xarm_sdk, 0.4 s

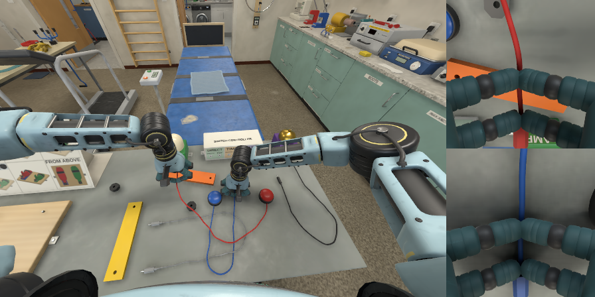R 403 -35 -8, -5 6 -100, 0 100 6, 0, tips 19 -5 108, 19 6 108, -19 7 107, -19 -7 107. L 390 170 127, 0 0 -100, -14 99 0, 0, tips 19 4 110, 19 -7 111, -19 -6 107, -19 7 107. Base. Camera 131 3 585, 66 2 -75, 3 -100 0
right.set_servo_cartesian([403.0, -35.1, -7.9, 176.6, -2.8, -179.6])
right.set_gripper_position(0)
right.move_thumb(18.6, -5.5, 108.0)
right.move_index(18.6, 6.4, 108.3)
right.move_middle(-18.6, 7.3, 107.5)
right.move_ring(-18.6, -7.5, 106.9)
left.set_servo_cartesian([389.9, 169.5, 126.6, -179.9, 0.0, -172.1])
left.set_gripper_position(0)
left.move_thumb(18.6, 4.3, 110.0)
left.move_index(18.6, -6.8, 110.5)
left.move_middle(-18.6, -6.2, 107.0)
left.move_ring(-18.6, 7.2, 107.1)
base.move(0.0, 0.0, 0.0)

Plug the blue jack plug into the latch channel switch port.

right.set_servo_cartesian([402.9, -34.7, -6.4, 176.6, -3.1, -179.6])
right.move_thumb(18.6, -3.6, 107.0)
right.move_index(18.6, 3.4, 106.3)
right.move_middle(-18.6, 4.5, 106.6)
right.move_ring(-18.6, -5.7, 107.0)
left.set_servo_cartesian([390.2, 169.5, 126.5, -179.9, 0.0, -172.1])
left.move_thumb(18.6, -4.9, 102.8)
left.move_index(18.6, 6.7, 99.1)
left.move_middle(-18.6, 1.1, 100.9)
left.move_ring(-18.6, -0.2, 100.9)
